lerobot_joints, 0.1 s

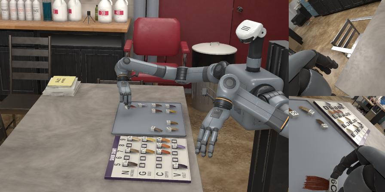R joints 36 64 -12 70 103 -101 -79, 556 -436 820, 1 3 -100, 6 100 3, 9, tips 16 28 123, 25 65 125, 6 44 65, -13 41 58. L joints -11 82 35 134 64 -105 72, 434 442 1003, 0 0 -100, -71 -70 0, 96, tips 17 13 122, 29 -106 123, 6 -107 125, -18 -107 121. Torso joints 507. Base. Camera 944 1599 1633, -22 -91 -34, -97 22 2
{"right_j1.pos": 35.9, "right_j2.pos": 63.5, "right_j3.pos": -11.9, "right_j4.pos": 70.4, "right_j5.pos": 103.0, "right_j6.pos": -100.6, "right_j7.pos": -79.4, "right_grip.pos": 10, "right_thumb_x.pos": 15.6, "right_thumb_y.pos": 28.5, "right_thumb_z.pos": 123.3, "right_index_x.pos": 25.1, "right_index_y.pos": 64.6, "right_index_z.pos": 124.7, "right_middle_x.pos": 5.6, "right_middle_y.pos": 44.0, "right_middle_z.pos": 65.3, "right_ring_x.pos": -13.4, "right_ring_y.pos": 41.1, "right_ring_z.pos": 57.7, "left_j1.pos": -11.2, "left_j2.pos": 82.3, "left_j3.pos": 35.0, "left_j4.pos": 133.7, "left_j5.pos": 63.7, "left_j6.pos": -104.5, "left_j7.pos": 71.6, "left_grip.pos": 100, "left_thumb_x.pos": 17.0, "left_thumb_y.pos": 12.7, "left_thumb_z.pos": 122.0, "left_index_x.pos": 29.1, "left_index_y.pos": -106.0, "left_index_z.pos": 123.5, "left_middle_x.pos": 5.6, "left_middle_y.pos": -106.9, "left_middle_z.pos": 124.6, "left_ring_x.pos": -18.0, "left_ring_y.pos": -107.0, "left_ring_z.pos": 121.0, "t1.pos": 507.2, "forward.pos": 0.0, "left.pos": 0.0, "turn_left.pos": 0.0}

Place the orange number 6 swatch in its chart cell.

{"right_j1.pos": 32.1, "right_j2.pos": 63.6, "right_j3.pos": -10.1, "right_j4.pos": 82.2, "right_j5.pos": 104.5, "right_j6.pos": -96.8, "right_j7.pos": -68.9, "right_grip.pos": 0, "right_thumb_x.pos": 17.3, "right_thumb_y.pos": 40.1, "right_thumb_z.pos": 120.6, "right_index_x.pos": 24.2, "right_index_y.pos": 53.1, "right_index_z.pos": 120.9, "right_middle_x.pos": 5.6, "right_middle_y.pos": 44.0, "right_middle_z.pos": 63.9, "right_ring_x.pos": -13.2, "right_ring_y.pos": 41.1, "right_ring_z.pos": 57.7, "left_j1.pos": -11.2, "left_j2.pos": 82.3, "left_j3.pos": 35.0, "left_j4.pos": 133.8, "left_j5.pos": 63.7, "left_j6.pos": -104.5, "left_j7.pos": 71.6, "left_grip.pos": 100, "left_thumb_x.pos": 17.0, "left_thumb_y.pos": 12.7, "left_thumb_z.pos": 122.0, "left_index_x.pos": 29.1, "left_index_y.pos": -106.0, "left_index_z.pos": 123.5, "left_middle_x.pos": 5.6, "left_middle_y.pos": -106.9, "left_middle_z.pos": 124.6, "left_ring_x.pos": -18.0, "left_ring_y.pos": -107.0, "left_ring_z.pos": 121.0, "t1.pos": 507.2, "forward.pos": 0.0, "left.pos": 0.0, "turn_left.pos": 0.0}
